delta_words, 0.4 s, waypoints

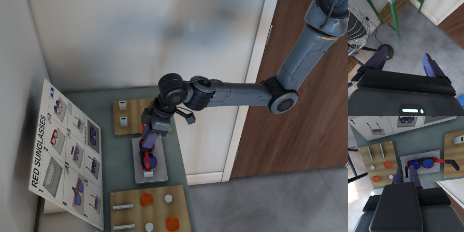R -50 806 687, -34 94 -6, -16 1 99, 22. L 407 770 289, -35 85 39, 78 3 63, 94. Base. Camera 1811, 3 71 70, 100 -4 0

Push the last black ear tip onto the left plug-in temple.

R right 41 up 44 away 10 tipaway 0 open 38 L right 0 B500500500
